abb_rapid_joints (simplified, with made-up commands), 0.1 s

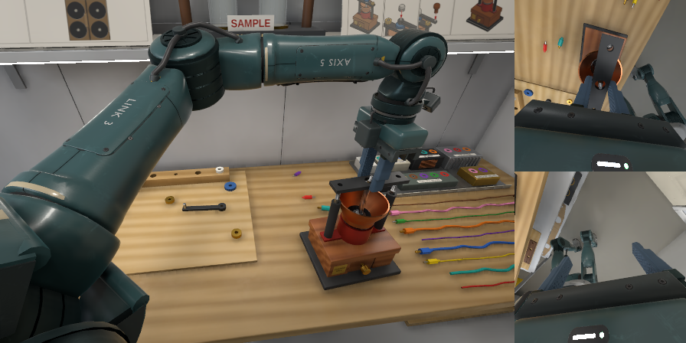R joints -3 117 35 124 -50 98 -134, 291 -299 1080, 0 0 -100, 0 -100 0, 110. L joints 108 20 -99 77 -73 92 12, 518 83 984, 0 0 -100, -69 -73 0, 30. Torso joints 313. Base. Head 35 35. Camera 102 50 1258, 67 46 -58, 57 -82 0
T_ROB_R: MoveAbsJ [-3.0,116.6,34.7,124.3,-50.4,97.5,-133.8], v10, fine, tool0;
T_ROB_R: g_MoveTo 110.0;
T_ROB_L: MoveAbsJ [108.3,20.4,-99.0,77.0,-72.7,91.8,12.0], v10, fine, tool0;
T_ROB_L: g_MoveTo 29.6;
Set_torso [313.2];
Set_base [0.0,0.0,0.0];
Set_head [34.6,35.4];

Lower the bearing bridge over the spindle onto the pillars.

T_ROB_R: MoveAbsJ [-3.0,116.6,34.7,124.4,-50.5,97.5,-133.8], v10, fine, tool0;
T_ROB_L: MoveAbsJ [108.1,20.5,-99.6,77.4,-72.8,91.0,12.1], v30, fine, tool0;
T_ROB_L: g_MoveTo 0.4;
Set_base [0.0,0.1,0.0];
